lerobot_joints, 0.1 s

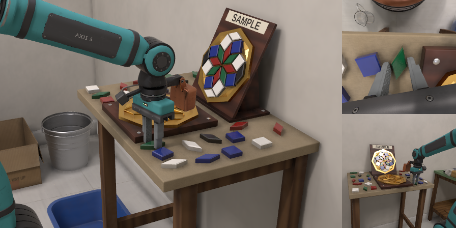R joints 0 -19 132 0 67 -13, 429 3 21, -1 0 -100, -23 97 1, 31. Camera -67 -995 579, 44 80 -40, 88 -48 1
{"j1.pos": -0.3, "j2.pos": -19.4, "j3.pos": 132.2, "j4.pos": 0.3, "j5.pos": 67.5, "j6.pos": -13.1, "grip.pos": 28}

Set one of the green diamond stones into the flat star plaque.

{"j1.pos": -0.4, "j2.pos": -19.4, "j3.pos": 132.1, "j4.pos": 0.3, "j5.pos": 67.6, "j6.pos": -13.0, "grip.pos": 0}
